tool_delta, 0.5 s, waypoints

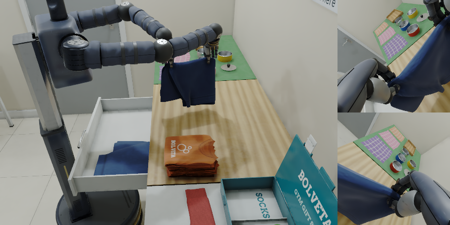R 177 630 1431, 7 100 3, -9 -2 100, 4, tips 17 40 123, 22 60 125, 3 59 125, -13 55 123, -28 56 109. L -20 625 1385, 0 100 2, -8 2 -100, 3, tips 17 -43 122, 19 -62 126, 4 -60 125, -13 -55 122, -28 -56 109. Base. Camera 1052, -3 55 83, 100 5 0

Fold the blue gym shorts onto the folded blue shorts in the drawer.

R508494499501500507496t502528486i498483493m501492497r500499499l500500500 L488494500500500508497t502475487i500520493m501508496r500501499l500500500 B500500500
